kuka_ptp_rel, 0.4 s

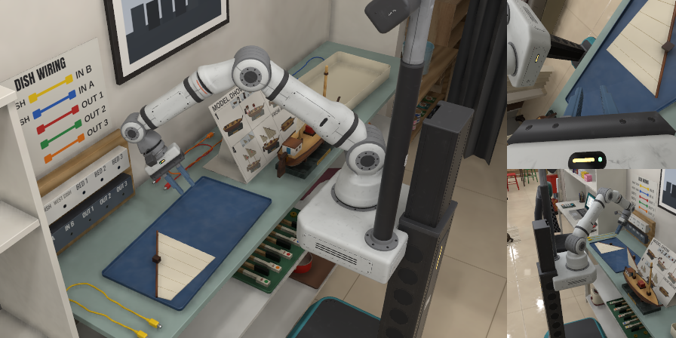R joints -32 47 78 8 90 73, 480 294 196, -57 -20 -80, 53 66 -53, 30. Torso joints 547. Base. Camera -425 1306 1224, 45 -68 -58, -83 -55 0

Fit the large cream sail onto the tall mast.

PTP_REL {A1 -4.05, A2 6.52, A3 -8.09, A4 3.33, A5 -0.66, A6 -13.01}
